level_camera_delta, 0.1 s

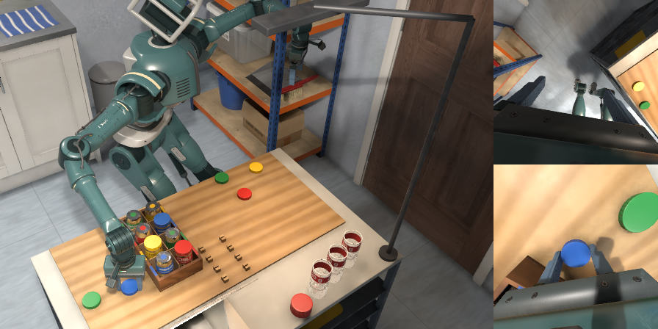R -303 1269 865, 0 100 0, -100 0 -3, 51. L 231 1039 1701, 0 100 0, -33 0 -94, 110. Base. Camera 1292, 2 67 75, 100 -4 0

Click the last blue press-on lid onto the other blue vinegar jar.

R500491500500500500489 B500500500
